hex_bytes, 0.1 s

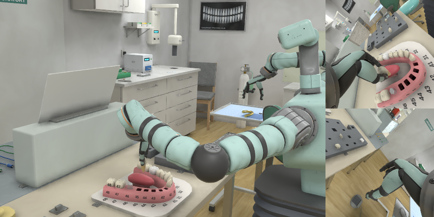R 435 309 1604, 1 100 0, -91 1 42, 48, tips 13 -2 104, 13 80 105, 5 37 62. L -53 422 1053, 0 100 1, -16 1 -99, 9, tips 13 -25 104, 13 -55 105, 6 -37 53. Base. Camera 556, 1 23 97, 100 -2 0

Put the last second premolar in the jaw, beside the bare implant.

8008008008008008006738008008008008008008008008007F087787580D7FB834FFF800800800800800800800800800800800800
